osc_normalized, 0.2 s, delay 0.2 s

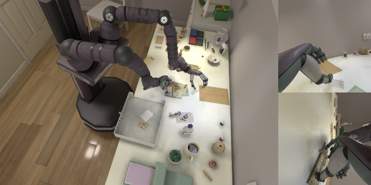R 581 145 12, 68 24 -69, -32 95 1, 56, tips 12 -7 139, 14 92 140, 7 35 78, -9 33 69, -22 32 61. L 776 238 51, 63 -48 -60, -75 -21 -62, 50, tips 15 -9 139, 21 -75 141, 4 -75 141, -12 -75 136, -28 -77 121. Camera 786 -651 1131, -28 48 -83, 86 52 0

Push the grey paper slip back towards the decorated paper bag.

[0.000, 0.000, 0.000, 0.000, 0.000, 0.000, 0.06, 0.000, 0.000, 0.000, 0.000, 0.000, 0.000, 0.000, 0.000, 0.000, 0.000, 0.000, 0.000, 0.000, 0.000, 0.000, 0.001, -0.003, 0.000, 0.000, 0.000, 0.000, 0.12, 0.000, 0.000, 0.000, 0.000, 0.000, 0.000, 0.000, 0.000, 0.000, 0.000, 0.000, 0.000, 0.000, 0.000, 0.000]
